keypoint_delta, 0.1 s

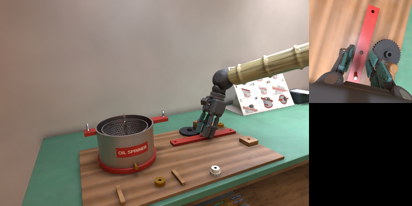R 202 365 798, -33 94 -12, -33 0 94, 44. Camera 410, -1 28 96, 100 5 0

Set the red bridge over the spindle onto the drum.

R500503501500500499501500500
